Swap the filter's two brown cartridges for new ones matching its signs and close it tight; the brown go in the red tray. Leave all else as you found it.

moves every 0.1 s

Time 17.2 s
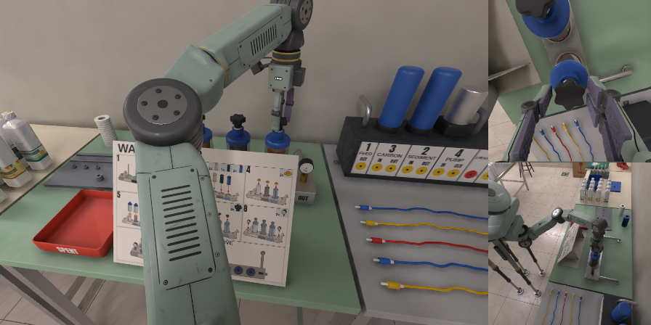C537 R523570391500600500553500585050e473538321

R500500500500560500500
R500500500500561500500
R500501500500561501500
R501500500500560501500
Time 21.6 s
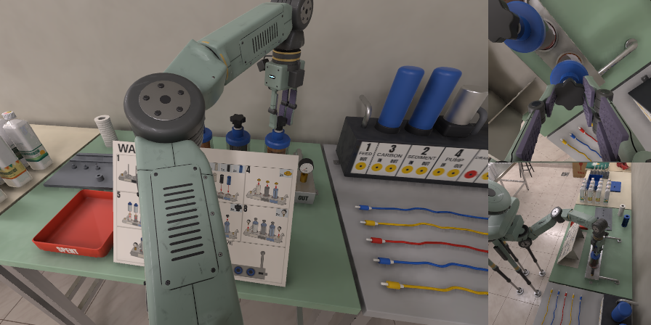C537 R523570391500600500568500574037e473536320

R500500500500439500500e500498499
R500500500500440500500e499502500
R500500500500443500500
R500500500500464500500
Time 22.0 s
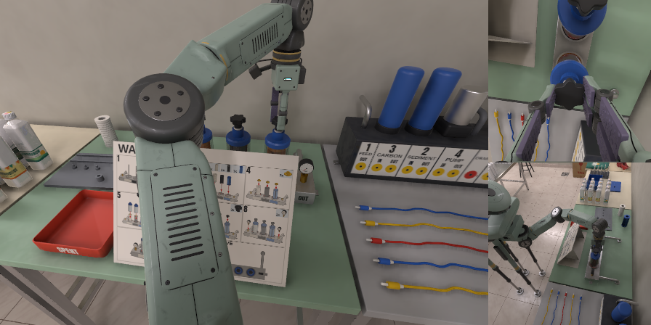C537 R523570391500600500487500599037e474535320

hold
R500500500500498500500
hold
R500500500500500500513
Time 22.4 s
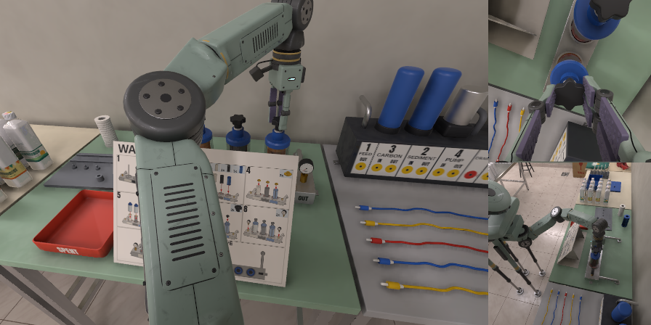C537 R523570391500600500475500597037e474535320

hold
hold
hold
R500500500500504500500
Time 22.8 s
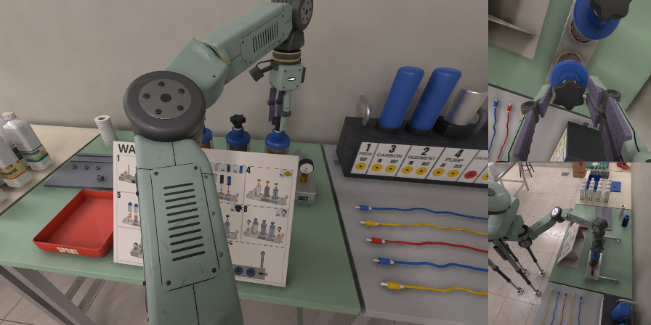C537 R523570391500600500476500597050e474535320

R500500500500524500500
R500500500500546500500
R500501501500557500500
R500501501500558500500
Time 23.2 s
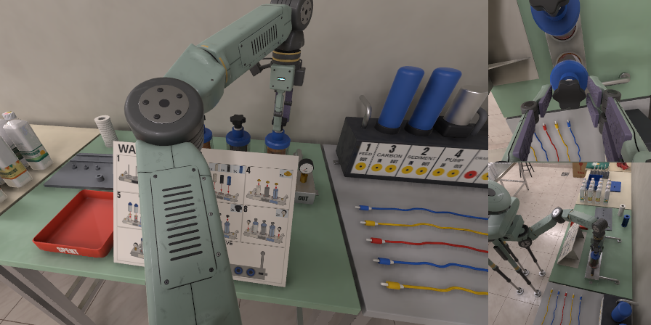C537 R523570392500600500541500591050e473537321

R500500500500560500500
R500500500500560500500
R500500500500559500500
R500500500500559500500
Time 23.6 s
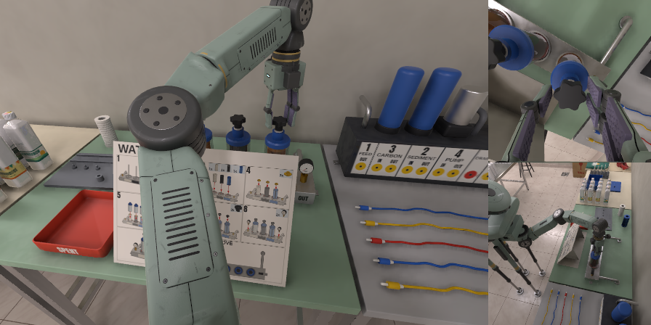C537 R522570392500600500596500528050e473540323

R501500500500559500500
R500500500500560500500
R500500500500558500500
R500500500500559500500
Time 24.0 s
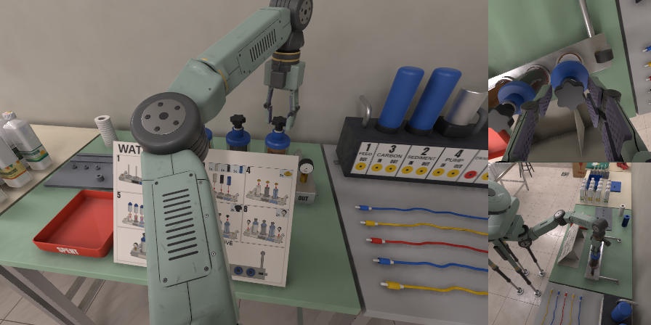C537 R523570392500600500582500443050e473543324

R500500500500559500500
R500500500500558500500
R500500500500558500500
R500500500500559500500
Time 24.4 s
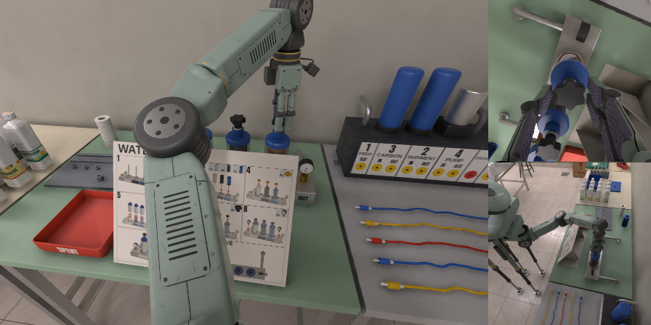C537 R523570392500600500509500400050e473545325

R500500500500559500500
R500500500500559500500
R500501500500559500500e500500500
R500500500500559500500
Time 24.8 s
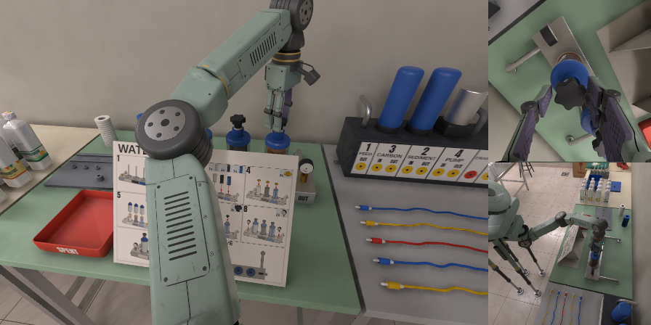C537 R523570392500600500429500429050e473546326

R500499500500558500500
R500500500500559500500
R500500500500559500500
R500500500500554500479
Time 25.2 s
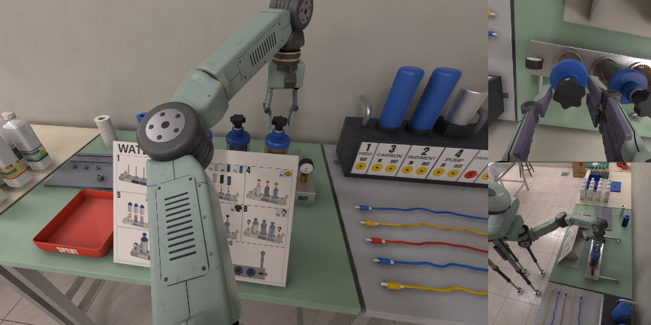C537 R523570392500600500400500507050e473548326

R500500500500535500500
R500501500500514500500
hold
hold
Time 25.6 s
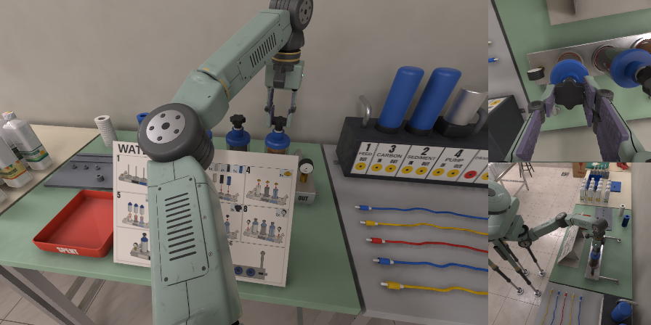C537 R523570392500600500404500529037e473548327

hold
hold
hold
R500500500500495500500
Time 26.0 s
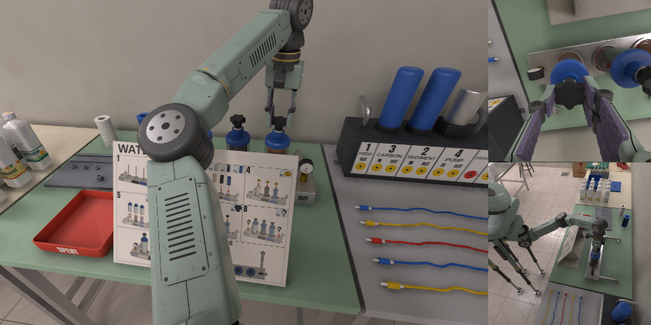C537 R523570392500600500404500528037e473548327

R500500500500475500490
R500500500500453500500
R500500500500442500500
R500500500500439500500
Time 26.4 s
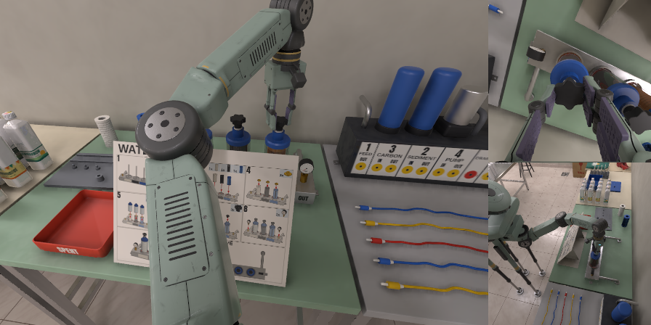C537 R523570392500600500408500461037e473547326

R500500500500440500500
R500500500500439500500
R500500500500439500500
R500500500500439500500
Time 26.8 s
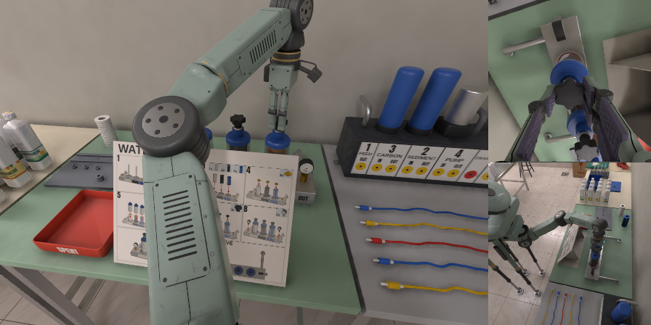C537 R523570391500600500473500404037e473545325

R500500500500438500500
R500500500500439500500
R500500501500439500500
R500500501500439500500
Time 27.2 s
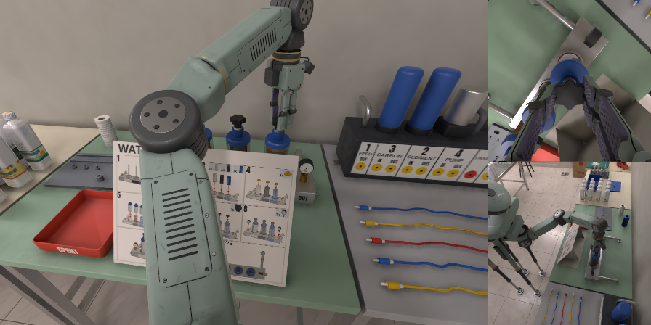C537 R523570391500600500559500419037e473542324

R500500501500439500500
R500500501500440500500
R500500501500440500500
R500500501500440500500
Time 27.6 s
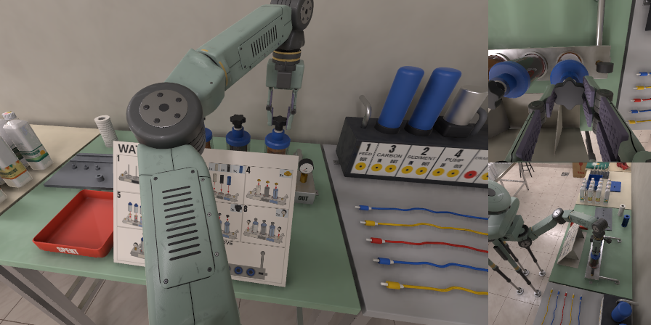C537 R523570391500600500600500496037e473539322

R500500501500439500500
R500500501500440500500
R499500501500439500500
R499500501500442500500e500498498
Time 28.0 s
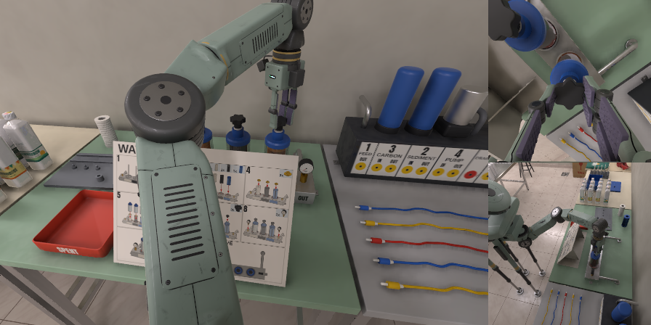C537 R523570391500600500567500574037e474536321

R499500501500463500500
hold
R499500501500498500500
hold
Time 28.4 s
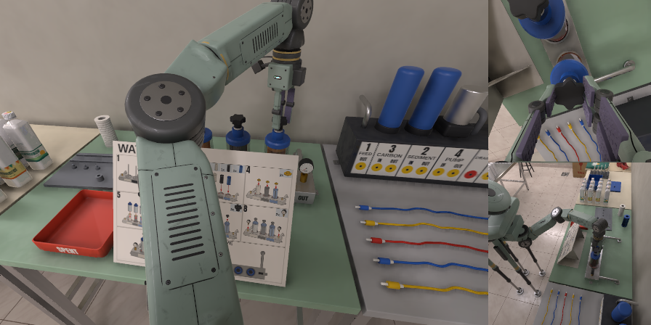C537 R523570391500600500549500587037e474536321

R499500501500500500513
hold
hold
hold
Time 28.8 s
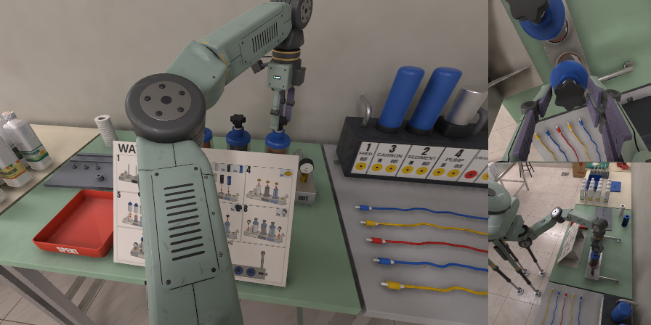C537 R522570392500600500549500587050e474536321

R501500500500504500500
R500500500500523500500
R500500500500544500500
R500500499500555500500
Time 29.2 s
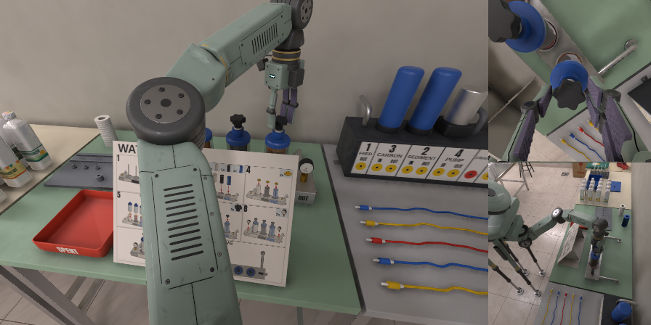C537 R523570392500600500581500558050e474537321

R500500500500556500500
R500500500500557500500
R500500500500556500500
R500501500500557500500
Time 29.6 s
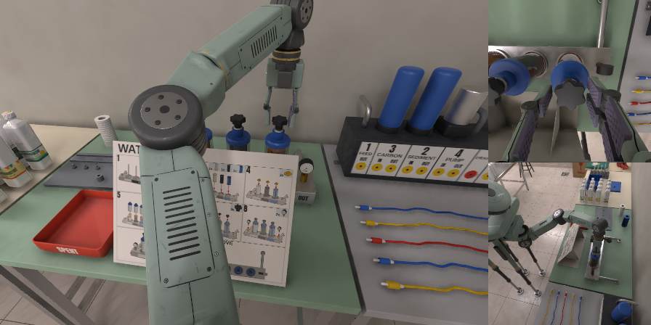C537 R522570392500600500598500479050e473540323

R500500500500557500500
R500500500500557500500
R501500500500556500500
R500501500500557500500
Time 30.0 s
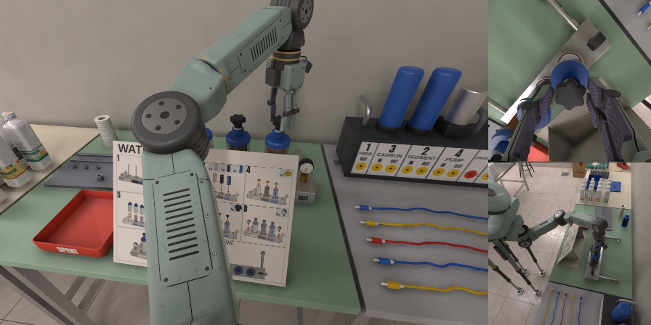C537 R523570392500600500550500413050e473543324

R500500500500557500500
R499500500500557500500
R500500500500555500500
R500500500500556500500
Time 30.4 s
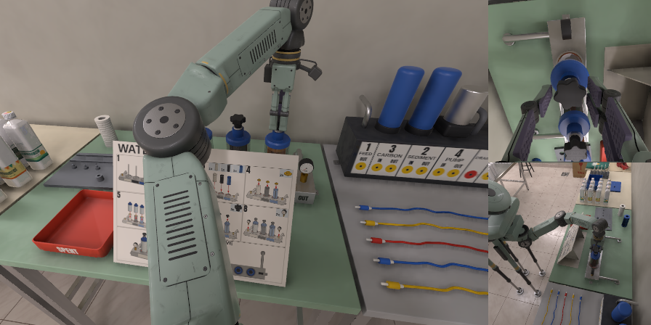C537 R522570392500600500469500405050e473545325

R500500500500556500500
R500500500500557500500
R500500500500557500500
R501500500500556500500e500498499
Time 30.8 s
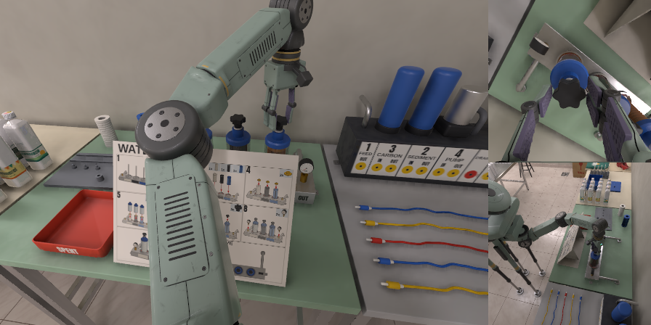C537 R523570391500600500409500459050e473547326

R500500500500552500479
R500500500500534500500
R500501500500513500500
R500500500
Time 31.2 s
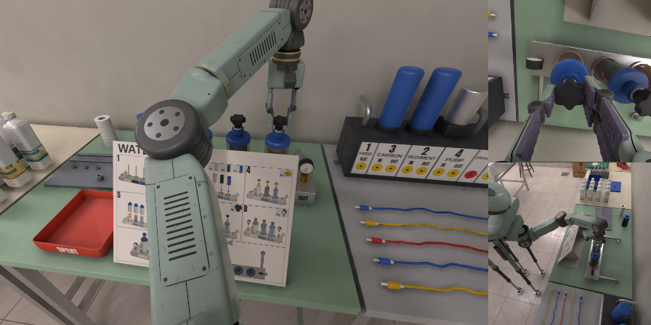C537 R523570392500600500400500499037e473546326

hold
hold
hold
hold
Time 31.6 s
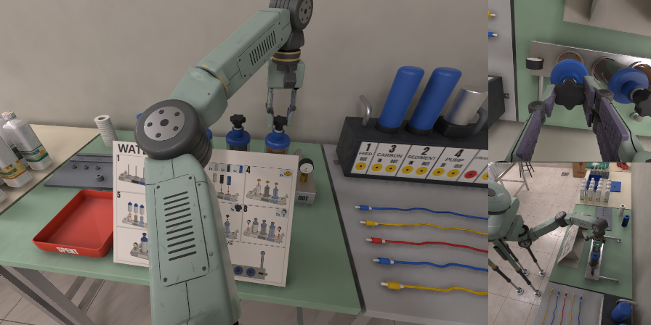C537 R523570392500600500400500498037e473546326

R500499500500496500500
R500499500500475500500
R500499500500453500500
R500499500500443500500
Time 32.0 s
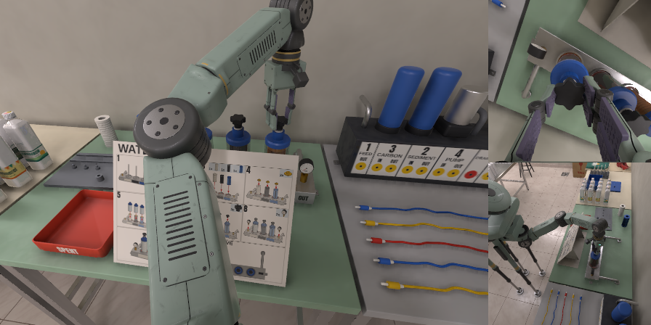C537 R523570392500600500411500455037e473546325

R500499500500440500500
R500499500500439500500
R500499500500439500500
R500499500500439500500
